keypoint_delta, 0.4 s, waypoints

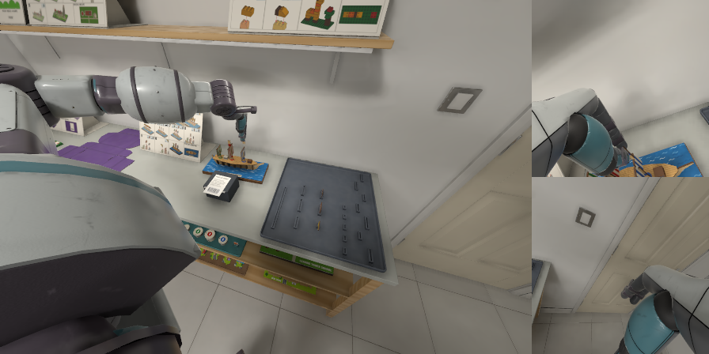R 557 145 94, 0 100 0, 74 0 68, 119, tips 21 -14 152, 30 130 154, 6 130 155. L -104 421 702, 3 100 8, -5 8 -100, 0, tips 21 -48 153, 25 -66 156, 9 -55 81. Base. Head 48 44. Camera 641, 0 69 72, 100 0 0

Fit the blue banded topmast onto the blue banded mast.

R500500500 L490528506497501495496500504t502493498i501507498m500500500 B500500500
